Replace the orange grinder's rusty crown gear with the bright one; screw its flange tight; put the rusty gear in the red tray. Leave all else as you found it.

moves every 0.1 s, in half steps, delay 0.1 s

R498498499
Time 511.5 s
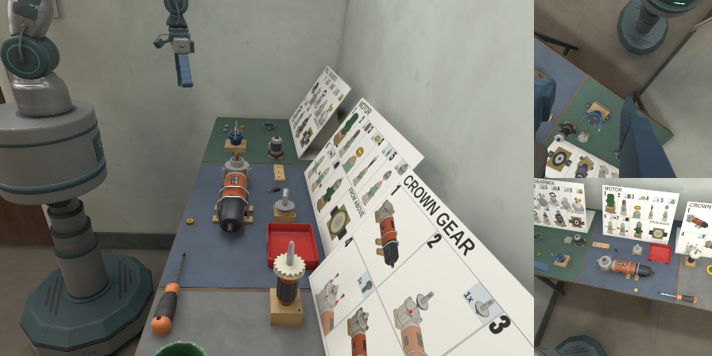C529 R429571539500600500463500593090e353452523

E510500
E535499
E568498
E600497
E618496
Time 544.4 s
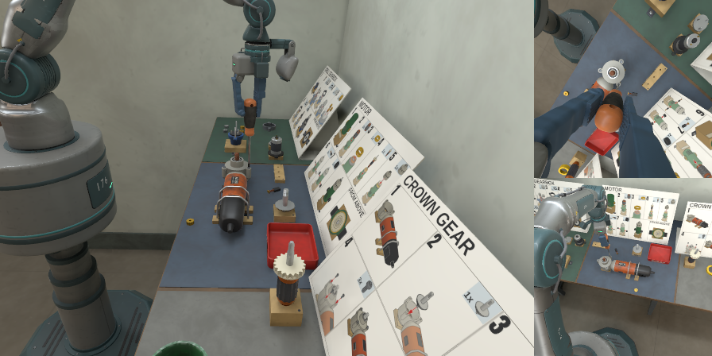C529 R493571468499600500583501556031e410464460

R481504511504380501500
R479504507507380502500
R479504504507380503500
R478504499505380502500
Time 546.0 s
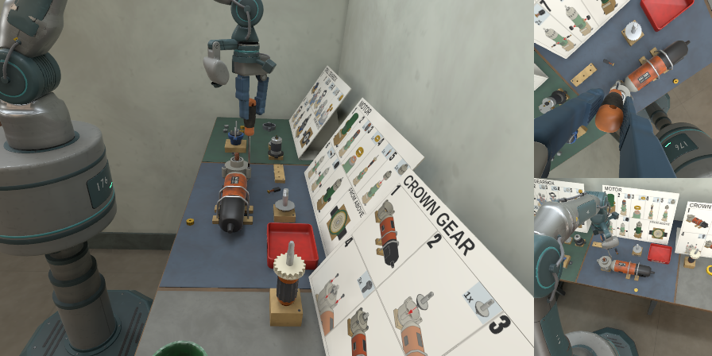C529 R489571461501600499435499424031e405461458

R513502497499388498500
R508492498499428498500
R502484499499470498500
R498482498
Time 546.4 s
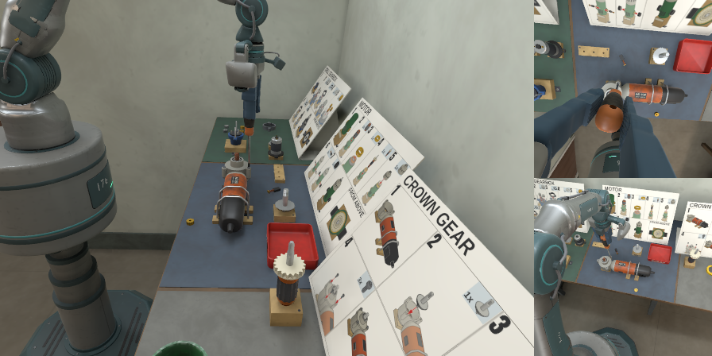C529 R491571461501600499482499402031e407462458

R496488499500508498500
R490496500500548500500
R486498501500592502500
R480498504501616502500
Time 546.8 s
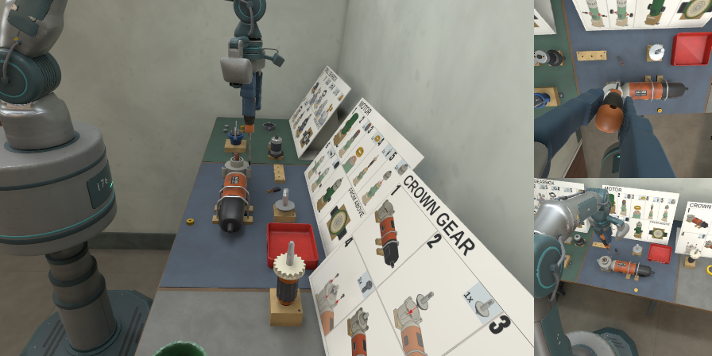C529 R490569461502600498452499412031e405461458

R482498508500620500500
R484498512500620500500
R486496515502620501500
R490496517502620501500
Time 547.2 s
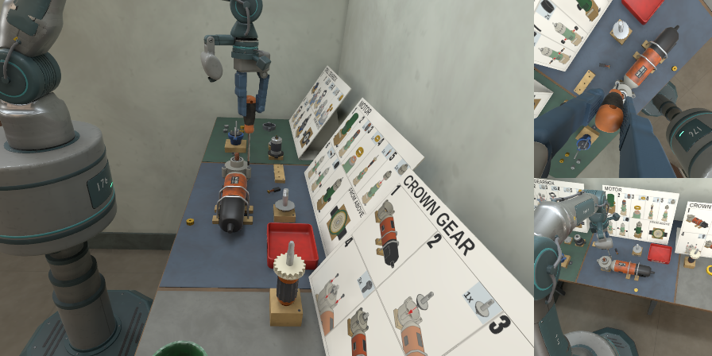C529 R487569463500600498405500469031e403460458

R494498517500620500500
R498498518500620500500
R502498516502622500500
R505496515502622499500
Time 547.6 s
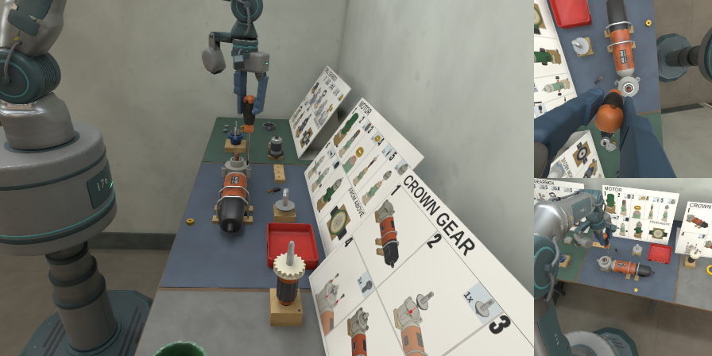C529 R487569466499600499415499552031e404460459

R508496514502620499500
R511498512500620497500
R513498509499620497500
R515498504501622498500
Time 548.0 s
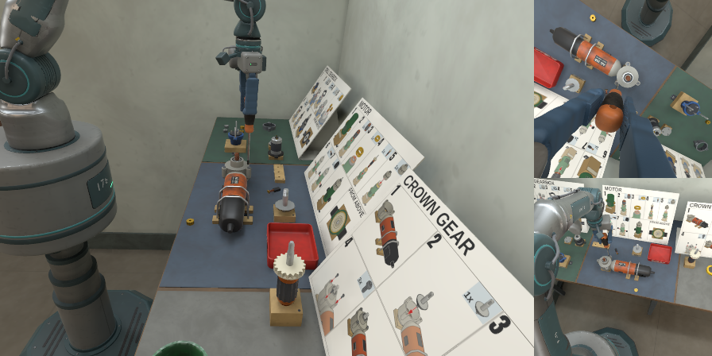C529 R489569469500600500495500600031e405461460

R516498501500622500500
R515498495500620500500
R515496494499620498500
R510496490499622498500
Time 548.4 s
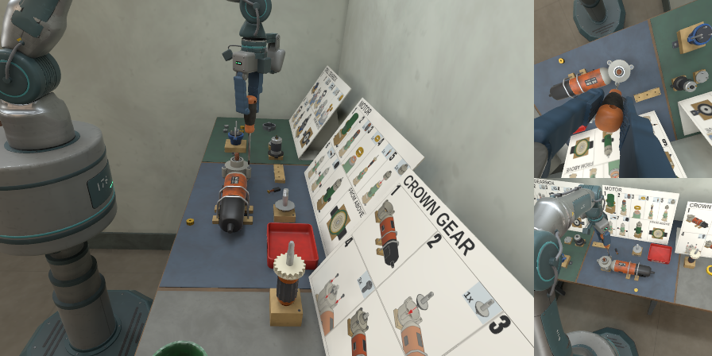C529 R493569469500600501573499568031e408463460

R509496487499622499500
R507498483498620499500
R503498484498612499500
R499496490500572500500
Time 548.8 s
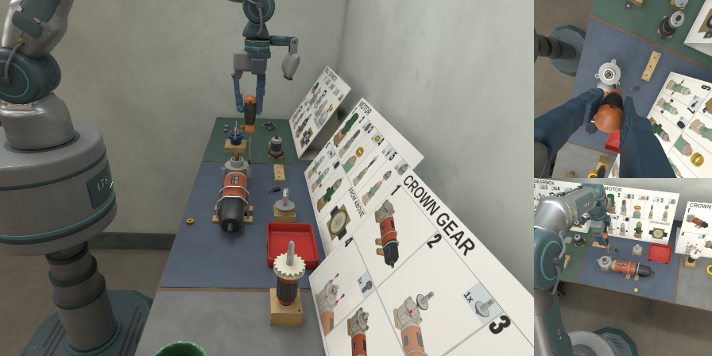C529 R495569466501600500600499490031e409463459

R498496496500528500500
hold
R498498500500502500500
hold
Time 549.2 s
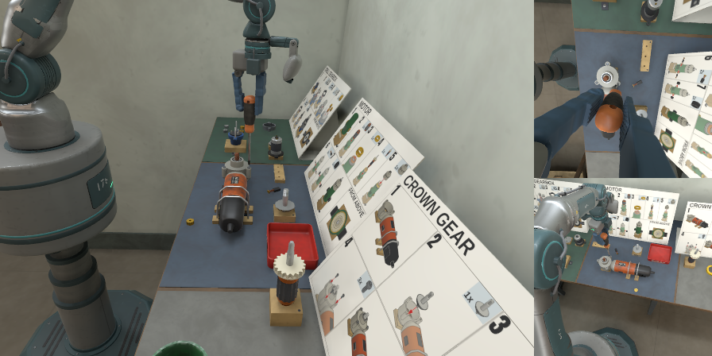C529 R495569466501600500597499477031e409463459

hold
R500500498499500502500
R501506496
R501510498
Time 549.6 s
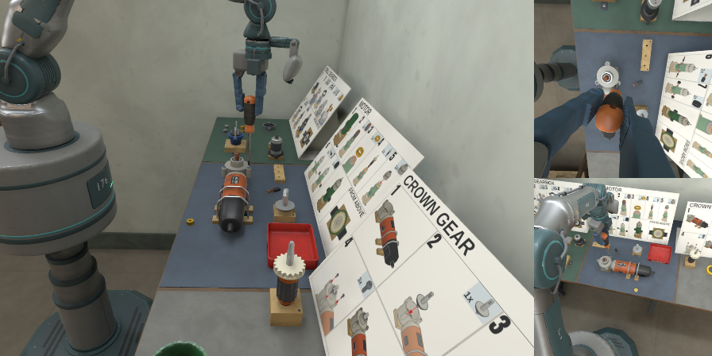C529 R495570465500600499597500477031e410464459

R498510500500492502500
R496506507500452502500
R494504511502408500500
R489502513502384500500
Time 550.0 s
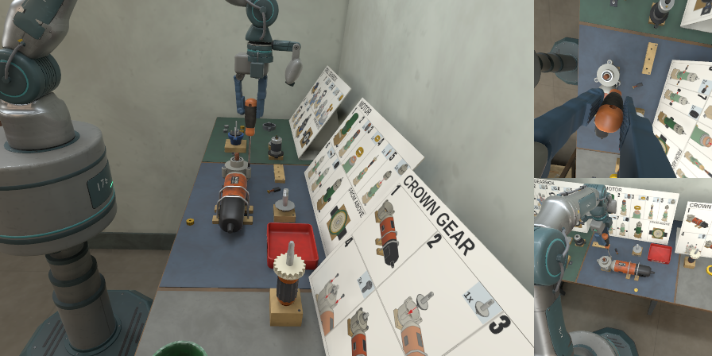C529 R495571466499600499600501498031e411465459

R487502513502378500500
R484502512502378501500
R482502508502378501500
R480502504501378501500
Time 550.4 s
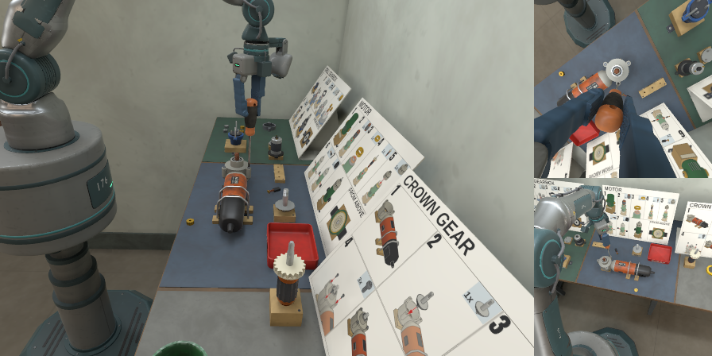C529 R493571469500600499567501575031e409464461

R480502500502378503500
R481502495502378504500
R480502492500378502500
R482502489498378502500
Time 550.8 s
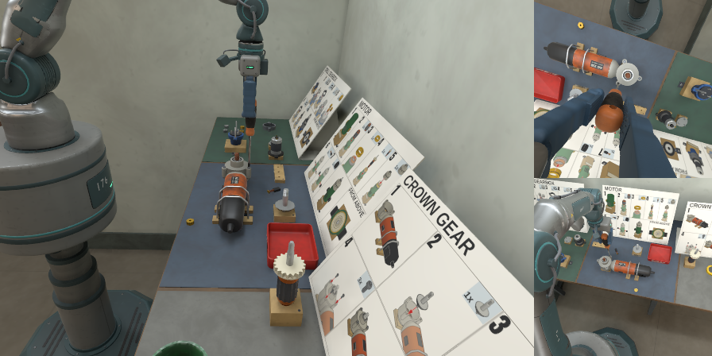C529 R489571468500600500475500597031e406462460

R485502486498378501500
R488502483496378503500
R492502481496378502500
R495502481497378500500
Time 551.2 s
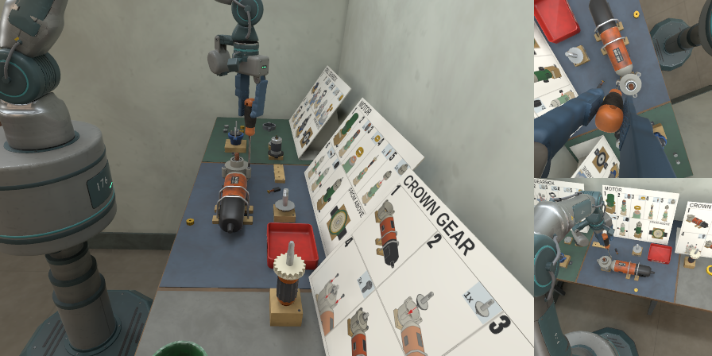C529 R487571466500600499415500553031e405461460

R498502479497378499500
R503502481498378499500
R508502482498378498500
R511502486498378498500
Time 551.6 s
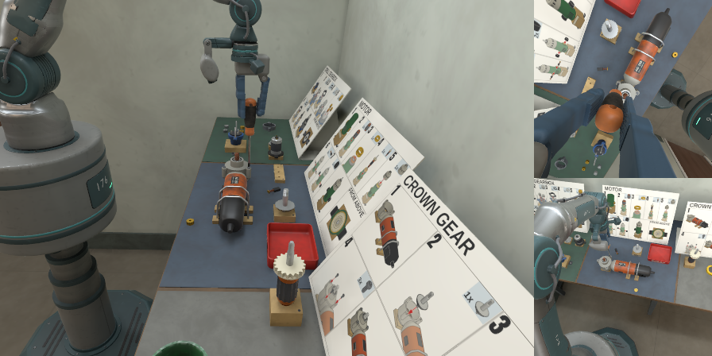C529 R488571462501600500408501460031e405461458

R514502489499378497500
R515502493498378496500
R516500497499386496500
R511492499500426496500
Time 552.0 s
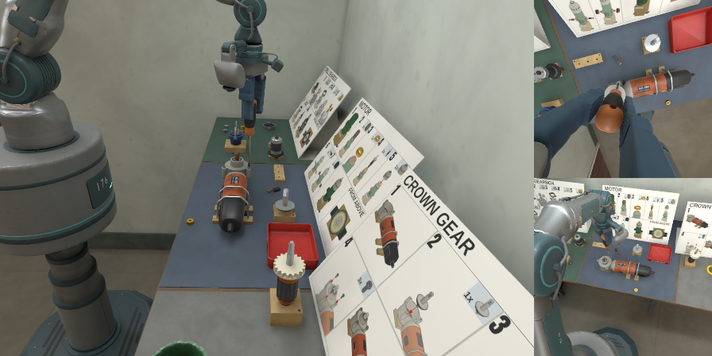C529 R491571461501600500461501408031e406462457

R504482499499470496500
R500480500
R496488501500508498500
R490498502500548500500
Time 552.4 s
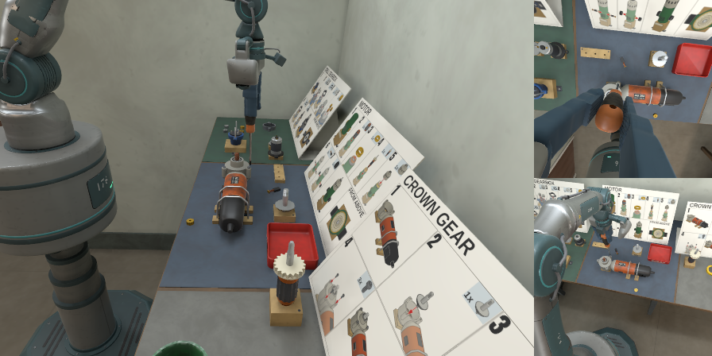C529 R492569460503600500482500402031e406461457

R486500501500592502500
R480496504500616500500
R481496506501620502500
R484496512501620502500
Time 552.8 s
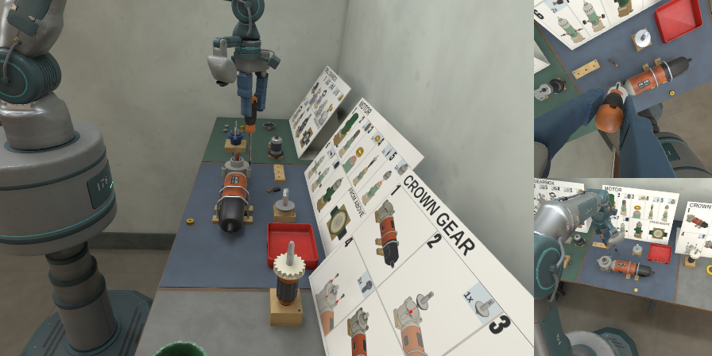C529 R489569461502600499426501432031e404460457

R488498513502620501500
R491498516500620500500
R492498517500620500500
R496498518502620500500
